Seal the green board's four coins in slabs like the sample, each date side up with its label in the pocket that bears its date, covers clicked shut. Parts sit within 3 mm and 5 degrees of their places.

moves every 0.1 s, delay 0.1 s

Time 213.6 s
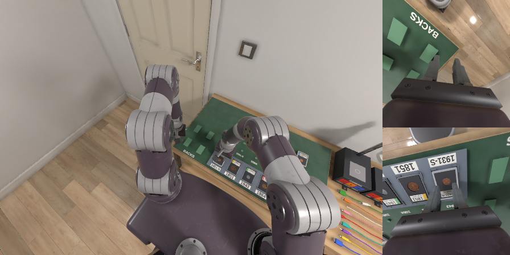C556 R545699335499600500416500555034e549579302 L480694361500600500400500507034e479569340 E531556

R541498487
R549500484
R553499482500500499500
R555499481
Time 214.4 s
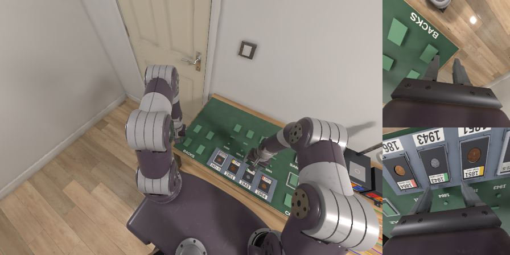C556 R591698320499600500416499554070e580577294 L480694361500600500400500507034e478570340 E531556

R556500482
R556500482
R555501481
R555503481
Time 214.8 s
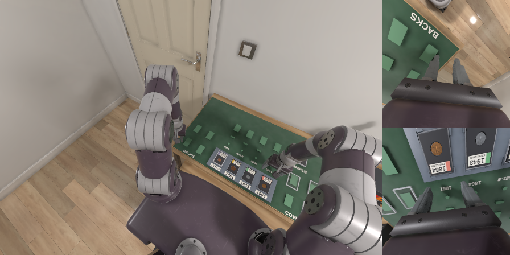C556 R612698313499600500416499554070e596579287 L480694361500600500400500507034e478570340 E531556

R553505482
R546506485
R535506489
R523506492
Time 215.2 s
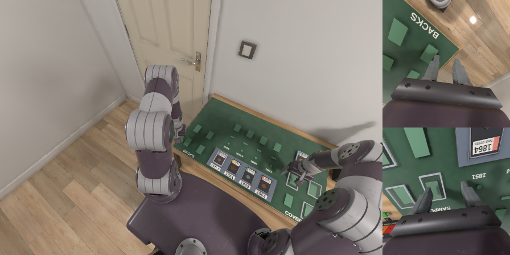C556 R632701306499600500416499554070e607585281 L479694361500600500400500507034e478570340 E531556

R513505495
R506503498
hold
hold
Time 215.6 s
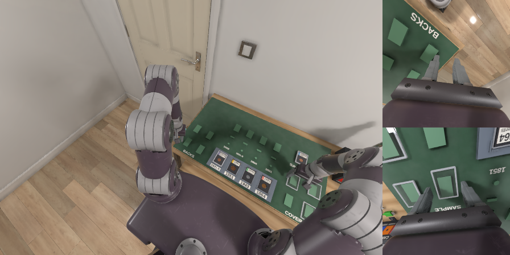C556 R638703304499600500416500554070e609587281 L479694361500600500400500507034e478570340 E531556

hold
hold
hold
R499499500
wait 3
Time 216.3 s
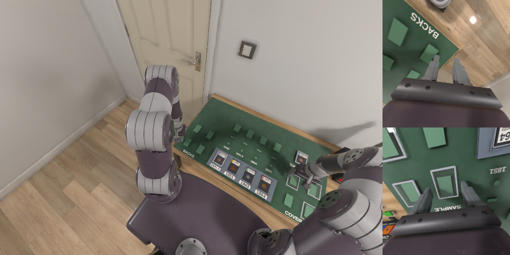C556 R638703304500600500416500554070e609587281 L479694361500600500400500507034e478570340 E531556

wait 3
R498504497
R496509495
R497509496
R499505499
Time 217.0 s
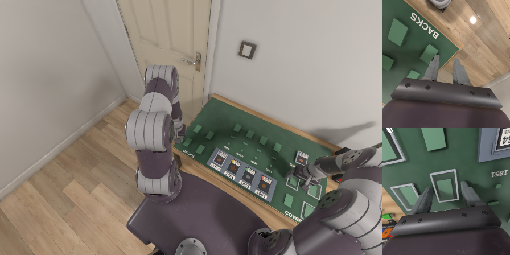C556 R637706303500600500416500554070e609589281 L479694361500600500400500507034e478570340 E531556

R500502500
hold
hold
R500499499500500500486
hold
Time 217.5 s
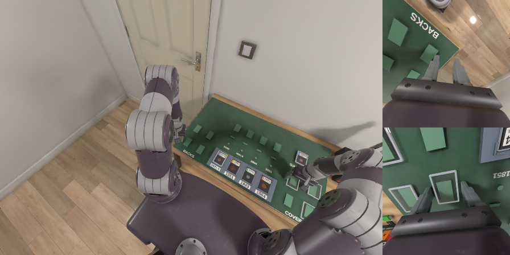C556 R637707303500600500416500554059e609590281 L479694361500600500400500507034e478570340 E531556

hold
hold
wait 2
R499495499
R498490499
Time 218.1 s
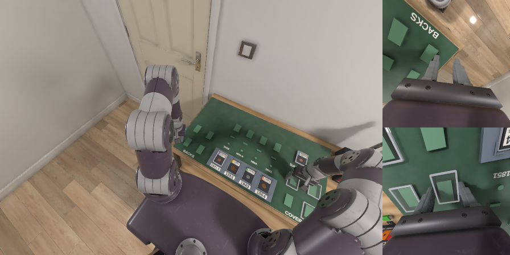C556 R637707303500600500416500554058e609589281 L479694361500600500400500507034e478570340 E531556

R490486501
R481484505
R467485508
R456487510
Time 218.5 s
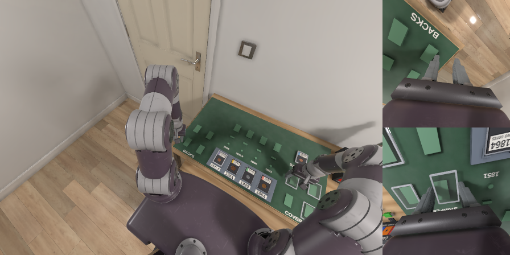C556 R628700306500600500416500554058e603582282 L479694361500600500400500507034e478570340 E531556

R448491513
R442497514
R441499514
R441499514
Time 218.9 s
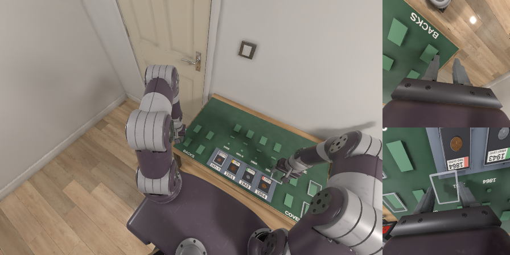C556 R604698312501600500416501555058e589576289 L480694361500600500400500507034e478570340 E531556

R440500513501499501500
R440500514
R441500514
R444501513
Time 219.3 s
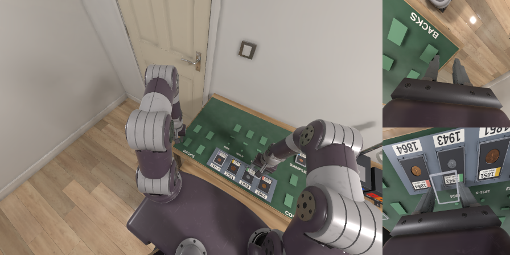C556 R582698318501600500416501554058e571575296 L480694361500600500400500507034e478570340 E531556

R452504511
R462506509
R475506505
R486506503
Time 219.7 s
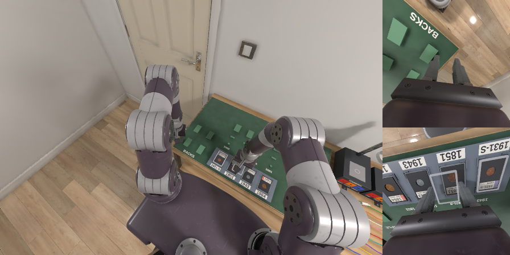C556 R563700322501600500416501554058e560577299 L480694361500600500400500507034e479570340 E531556

R494503501
hold
hold
hold
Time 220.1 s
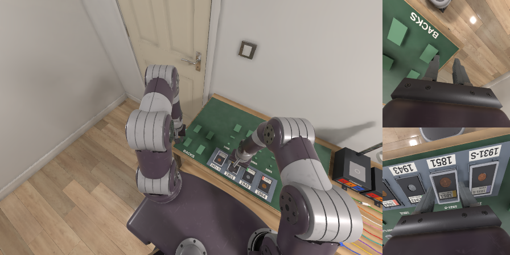C556 R560701323500600500416500554058e559578299 L480694361500600500400500507034e478570340 E531556

hold
hold
R501500499
hold
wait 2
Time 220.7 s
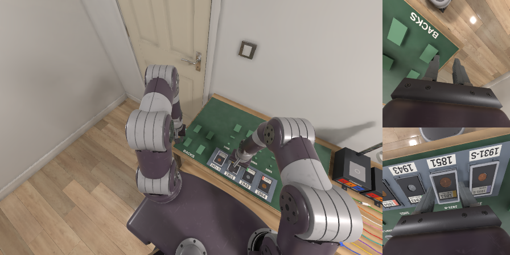C556 R561701323500600500416500554058e559578300 L480694361500600500400500507034e478570340 E531556

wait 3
R500503498500501500500
R500506498
R500505499
R500503500
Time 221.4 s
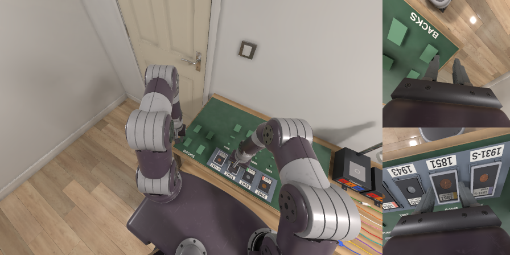C556 R560704323500600500416500555058e559580300 L480694361500600500400500507034e478570340 E531556

hold
R500500499500500500506
hold
hold
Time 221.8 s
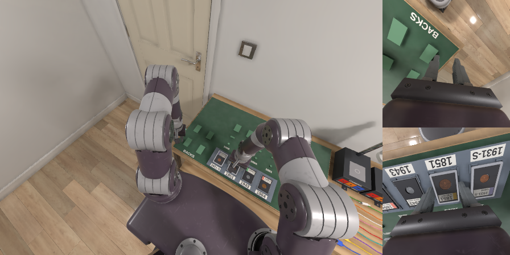C556 R560704323500600500416500555064e559581301 L480694361500600500400500507034e478570340 E531556

hold
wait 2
R501495498
R501492498500500500466
R500494499
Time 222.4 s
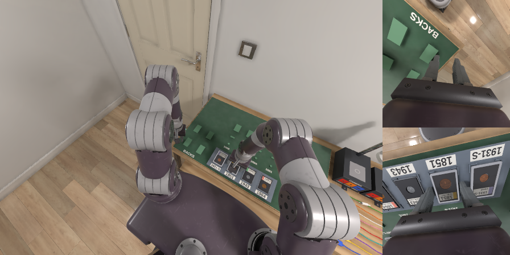C556 R561702323500600500416500555044e559579300 L480694361500600500400500507034e478570340 E531556

hold
hold
hold
R500501499
R500503499
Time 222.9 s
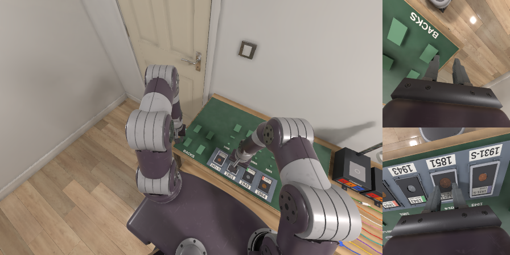C556 R560702323500600500416500555030e559579300 L480694361500600500400500507034e478570340 E531556

R501505499
R501505499
R500506499
R500509498
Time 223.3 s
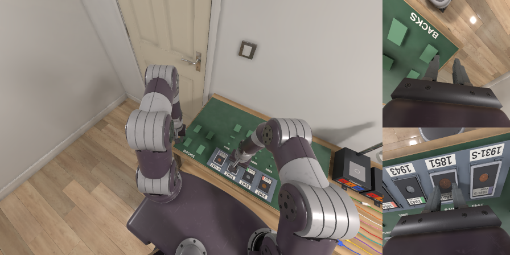C556 R561703324500600500416500555030e559580301 L480694361500600500400500507034e479570341 E531556

R500511498
R501512499
hold
hold
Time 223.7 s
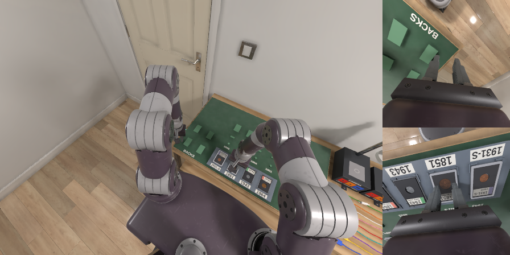C556 R561704325500600500416500555030e559581302 L480694362500600501400500507034e479570341 E531556

hold
R501504498
R501497498
R500492498
R501488497
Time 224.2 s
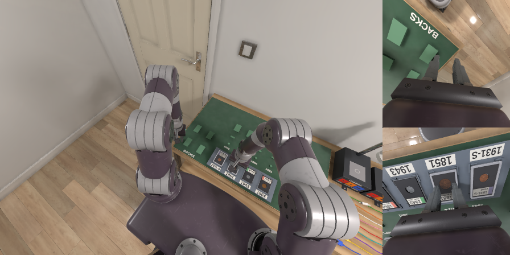C556 R560702323500600500416500555030e559579300 L480694361500600500400500507034e478570340 E531556

R507487493
R515488488500500500540
R526493482
R536498476
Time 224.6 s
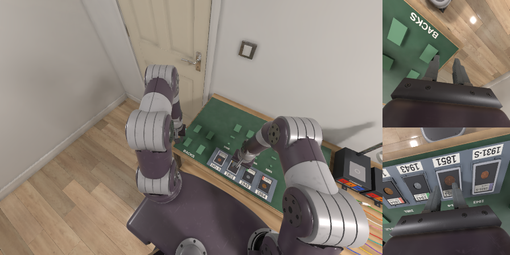C556 R565698320500600500416500555050e564574297 L480694361500600500400500507034e479570340 E531556

R543500471
R546500467
R547499466
R547500466
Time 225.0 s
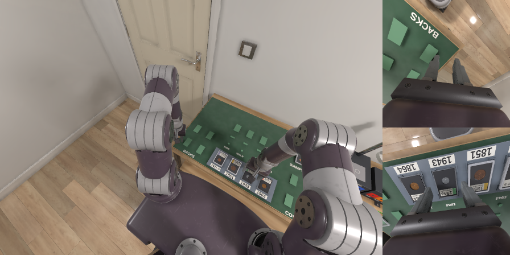C556 R584698307499600500416499554070e579573290 L480694361500600500400500507034e478570340 E531556

R547500467500500499500
R547500466
R548500466
R548500465
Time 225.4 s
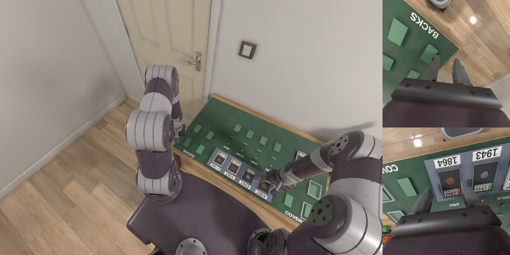C556 R604698293499600501416499554070e596573279 L480694361500600500400500507034e478570340 E531556

R547500466
R548501466
R547503466
R545505467
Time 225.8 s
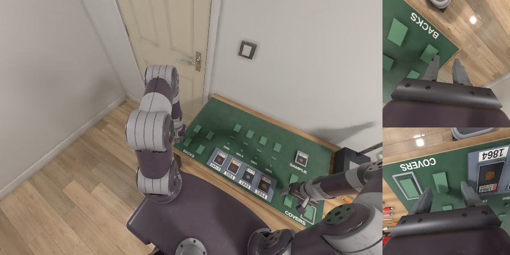C556 R627699277499600501416499554070e609575266 L480694361500600500400500507034e478570340 E531556

R538506473
R530506479
R520506486
R511506491
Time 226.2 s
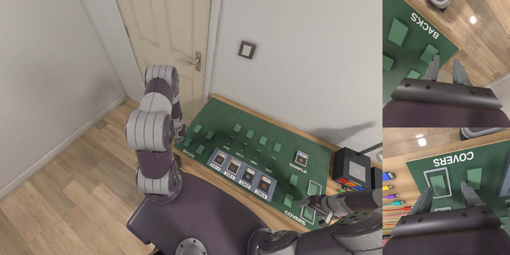C556 R639701268499600501416499554070e616580258 L479694361500600500400500507034e478570341 E531556

R505503496
hold
R499499499
hold
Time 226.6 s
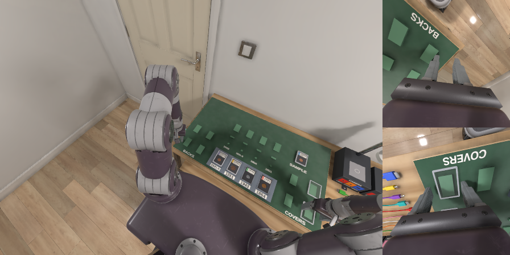C556 R642703266500600500416500554070e617581258 L479694361500600500400500507034e478570341 E531556

hold
hold
hold
R499499500
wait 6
R497505499
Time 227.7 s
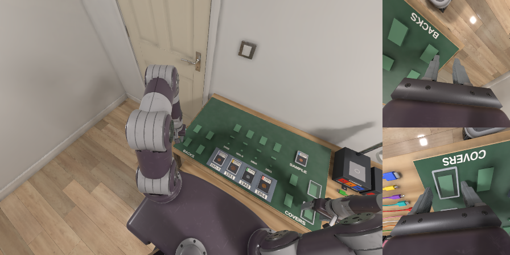C556 R641703266500600500416500554070e616581258 L479694361500600500400500507034e478570341 E531556

R495510499
R497509499
R499506499
hold
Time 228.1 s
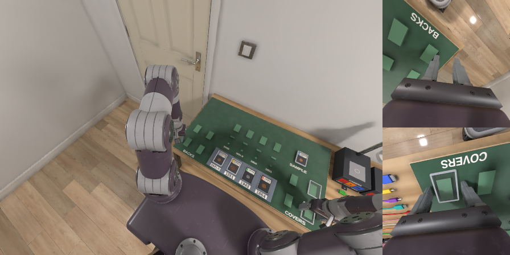C556 R640706266500600500416500554070e617584258 L479694361500600500400500507034e478570341 E531556

hold
R499499500500500500486
hold
hold
